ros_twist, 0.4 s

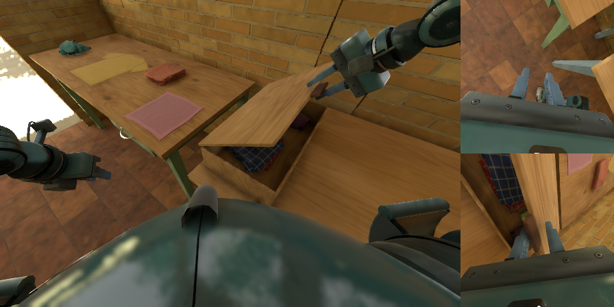R 447 -287 282, 54 30 -78, 56 57 60, 30. L 357 311 130, 34 0 -94, 0 -100 0, 28. Base. Head -8 52. Camera 104 -11 493, 61 -9 -79, -14 -99 0

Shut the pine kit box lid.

right_twist: {linear: {x: -0.043, y: -0.046, z: -0.100}, angular: {x: 0.23, y: -0.05, z: 0.10}}
right_gripper: {position: 0.030}
left_twist: {linear: {x: 0.000, y: 0.000, z: 0.000}, angular: {x: 0.00, y: 0.00, z: 0.00}}
left_gripper: {position: 0.028}
cmd_vel: {linear: {x: 0.000, y: 0.000}, angular: {z: 0.000}}
head: {pan: 0.00, tilt: 0.00}
